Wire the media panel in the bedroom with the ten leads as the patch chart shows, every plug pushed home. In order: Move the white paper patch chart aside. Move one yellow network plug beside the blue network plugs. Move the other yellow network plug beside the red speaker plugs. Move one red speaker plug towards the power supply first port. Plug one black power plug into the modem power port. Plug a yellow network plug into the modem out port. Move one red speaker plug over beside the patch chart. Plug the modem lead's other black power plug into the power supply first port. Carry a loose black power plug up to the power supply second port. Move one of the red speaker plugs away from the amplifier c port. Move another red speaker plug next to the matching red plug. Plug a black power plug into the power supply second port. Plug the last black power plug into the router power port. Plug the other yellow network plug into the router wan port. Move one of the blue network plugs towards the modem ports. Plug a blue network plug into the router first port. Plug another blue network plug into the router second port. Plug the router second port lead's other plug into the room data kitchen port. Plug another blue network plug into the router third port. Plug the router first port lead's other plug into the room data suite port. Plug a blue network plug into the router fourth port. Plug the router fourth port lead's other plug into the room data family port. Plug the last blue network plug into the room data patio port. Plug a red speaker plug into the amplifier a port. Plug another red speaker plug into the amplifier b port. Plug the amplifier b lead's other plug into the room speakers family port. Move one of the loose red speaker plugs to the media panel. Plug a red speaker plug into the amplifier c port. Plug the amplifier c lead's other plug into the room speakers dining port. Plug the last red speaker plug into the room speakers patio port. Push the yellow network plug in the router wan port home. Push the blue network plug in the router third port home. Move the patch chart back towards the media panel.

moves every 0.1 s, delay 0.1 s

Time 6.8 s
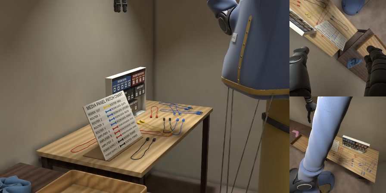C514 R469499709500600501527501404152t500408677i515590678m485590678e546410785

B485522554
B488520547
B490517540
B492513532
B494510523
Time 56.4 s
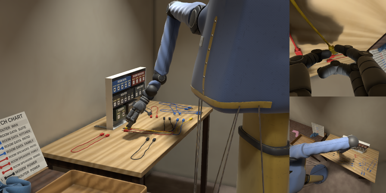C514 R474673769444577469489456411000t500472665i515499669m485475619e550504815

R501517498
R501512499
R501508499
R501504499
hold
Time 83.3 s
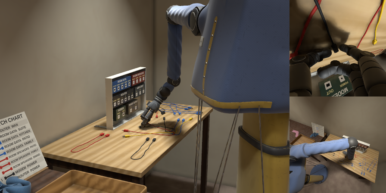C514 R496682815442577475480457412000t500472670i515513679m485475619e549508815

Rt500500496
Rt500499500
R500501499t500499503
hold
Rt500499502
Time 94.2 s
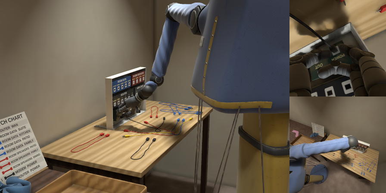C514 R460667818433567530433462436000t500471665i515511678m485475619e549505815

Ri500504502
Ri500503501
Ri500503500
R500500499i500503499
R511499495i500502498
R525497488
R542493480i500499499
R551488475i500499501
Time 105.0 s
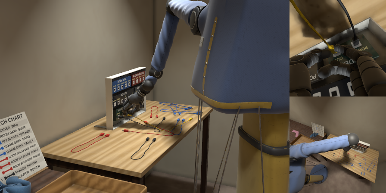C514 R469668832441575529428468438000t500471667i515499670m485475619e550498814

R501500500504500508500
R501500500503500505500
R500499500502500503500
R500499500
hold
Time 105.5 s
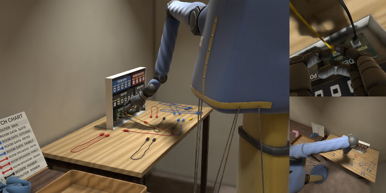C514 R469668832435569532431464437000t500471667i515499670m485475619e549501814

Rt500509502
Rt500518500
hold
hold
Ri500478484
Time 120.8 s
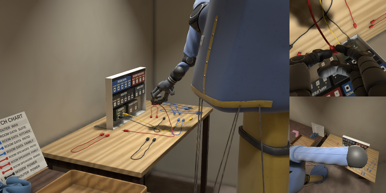C514 R517642812439578514432457441000t500475666i515502671m485475619e595469808

R496468455499484500500e511472486
R489469454499485501500e506475488
R483471454499486501500e500478491
R478475454499486500500e497482492
R477476455499487500500e495483493
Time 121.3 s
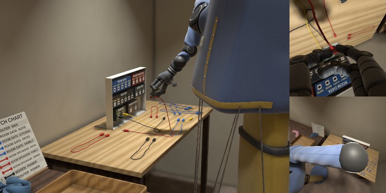C514 R512628791437577499448456427000t500475666i515502671m485475619e598458803

R476475454499487500500e495484493
R476475454499487500500
R475475455500487501500
R474476456500487501500
R471478456499487500500
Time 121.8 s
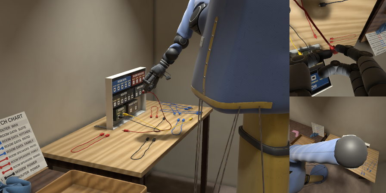C514 R498613765439577484467457416000t500475666i515502671m485475619e595449799

R466482459499487500500
R462485461499487500500
R460486462499487500500
R460486463500487501500
R460486462500488501500
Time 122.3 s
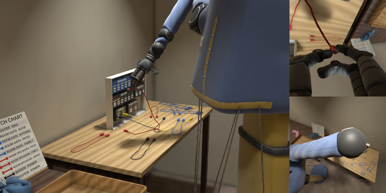C514 R481605746444578471485456411000t500475666i515502671m485475619e587450800

R460485462500488500500
R460485462499487500500
R461485462499487501500
R461485462500488501500
R460485462500488500500e473540515
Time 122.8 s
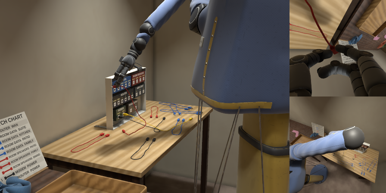C514 R460598726452577459506456411000t500475666i515502671m485475619e573460806

R460485461500488500500e470547515
R462485463500488501500
R465486465500489501500
R467487467500490500500
R472489471500491500500
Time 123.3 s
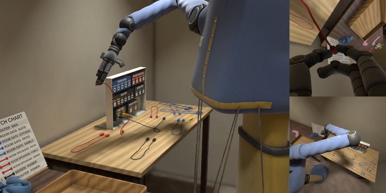C514 R439590707461577449525456414000t500475666i515502671m485475619e556484813

R477491476500492500500
R479492479500493500500
R480496479500493500500
R482508478501490501500
R486522479501487501500e466558486
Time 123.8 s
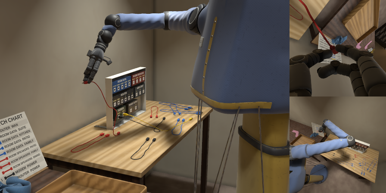C514 R426587694471577443540456420000t500475666i515502671m485475619e535525811

R497539486500486500500e481539490
R508550494500487500500e494521495
R515556499501488500500e500513498
R515555501501488501500e500516497
R514556501500488500500e498522495
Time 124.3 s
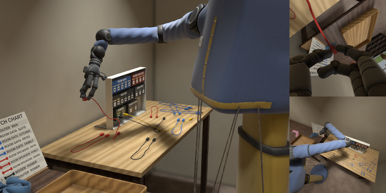C514 R428609691484577438556456430000t500475666i515502671m485475619e530538808

R514557499500488500500
R513555499501488500500
R514555499501488500500
R515554499501488501500
R518553499501488501500
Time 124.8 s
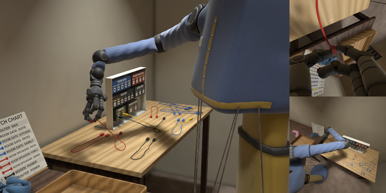C514 R436641691499577436572456446000t500475666i515502671m485475619e527555803

R524551498501488500500
R529549498501488500500
R532547496501489500500
R529545497501490500500
R520541497501493500500
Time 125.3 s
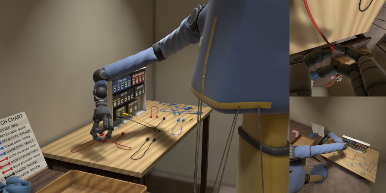C514 R449665690512577437581456461000t500475666i515502671m485475619e526564800

R510534499
R505526499
R502519499
R501513499500500501500
R501509499
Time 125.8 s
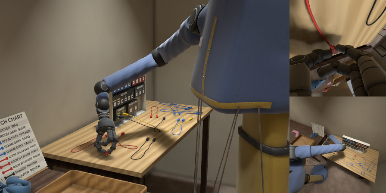C514 R452680690515577438582456465000t500475666i515502671m485475619e526572796

hold
R501502499
hold
hold
Rt500496504i500512507
Ri500518509
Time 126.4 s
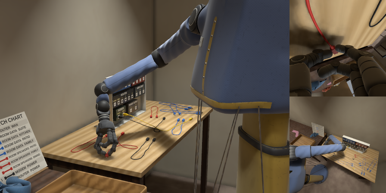C514 R452682690514577438583456465000t500475667i515503673m485475619e526573795

Rt500496503i500524509
Ri500515505
Ri500499500
Ri500491497
Rt500500501i500490497
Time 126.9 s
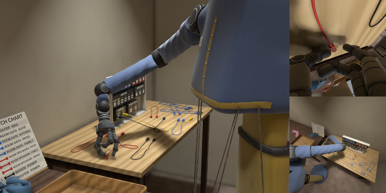C514 R452682690514577438583456465003t500471670i515519680m485475619e526573795

Ri500494498
hold
hold
R501485500
R503472504500502500500
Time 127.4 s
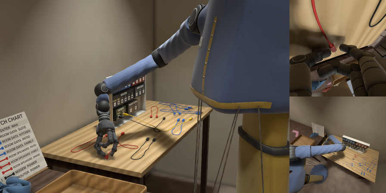C514 R452680690514577438583456465000t500471671i515513678m485475619e526572796

R509469516501509500500
R516475528500515500500
R519481534499519500500e533433532
R520490534499520500500e524429526
R520497534499520500500
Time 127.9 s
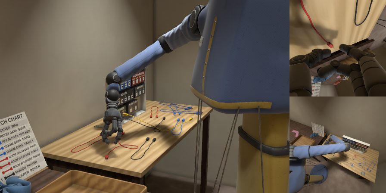C514 R459668704498578437571456444000t500471671i515513678m485475619e538545809

R521500538499522500500
R524500544499525500500
R527499549500528501500
R529499552500529501500
R530500553500530501500
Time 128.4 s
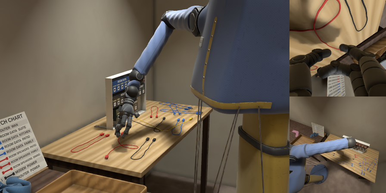C514 R469667724475578443544456421000t500471671i515513678m485475619e543517814

R530500553500531501500
R529500553500531501500
R529500552500530501500
R529501552500530501500
R529501552500531501500
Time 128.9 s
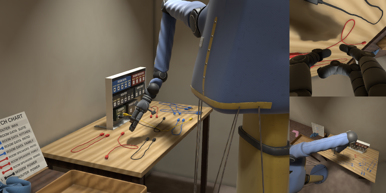C514 R484667755447578466493456410000t500471671i515513678m485475619e543496812

R529501553501531501500
R529501552501531501500
R528501551501531501500
R527501551501530501500
R527500551501530501500
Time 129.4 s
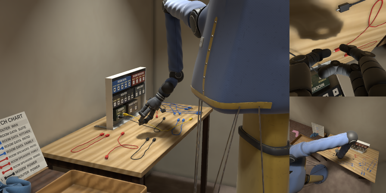C514 R497666783437578498448456427000t500471671i515513678m485475619e544495812

R528500552501531501500
R527501552502531500500
R527501551502530500500
R526500551501530500500
R526500551501531500500
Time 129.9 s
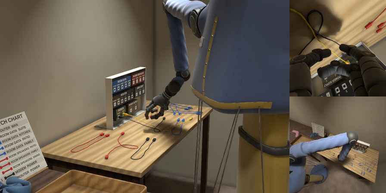C514 R511666811445577531418456463000t500471671i515513678m485475619e544494812

R526500552501531500500e504489499
R525500552501530499500
R525500552501530499500
R525500552501531499500
R525500552501531499500
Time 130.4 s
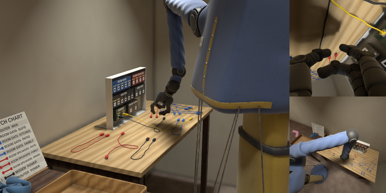C514 R524666839468577555411455511000t500471671i515513678m485475619e546488811

R524501553501531498500
R522508548501528498500
R517518536501521499500
R511525521500513499500
R505524509500507499500
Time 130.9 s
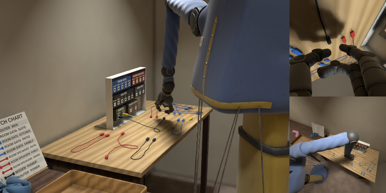C514 R533671860491577563422455544000t500471671i515513678m485475619e547490812

R503517503
R502508499501501499500
hold
hold
hold
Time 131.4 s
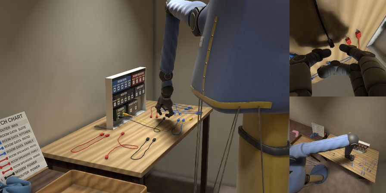C514 R534676861495577563423456547000t500471671i515513678m485475619e548497814

R501501500
hold
R501501500
hold
R501501499
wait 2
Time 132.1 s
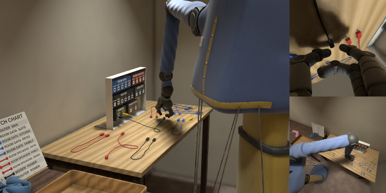C514 R534677862495577563423456547000t500471671i515513678m485475619e548498814

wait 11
R501499499
hold
hold
hold
R501504498
R502509497500501500500
R502511497
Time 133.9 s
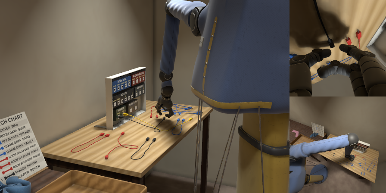C514 R534678861495577563423456547000t500471671i515513678m485475619e548499814

R501511498
R501508499
R501505499
hold
R501501498t500501499
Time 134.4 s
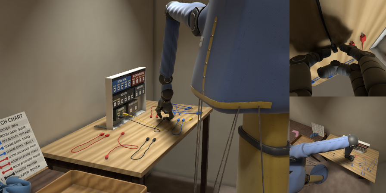C514 R535682861495577563423457547000t500471671i515513678m485475619e548503814

Rt500503496
hold
R500500500500501501500t500501498
R500501500t500499501
R501502500t500498503
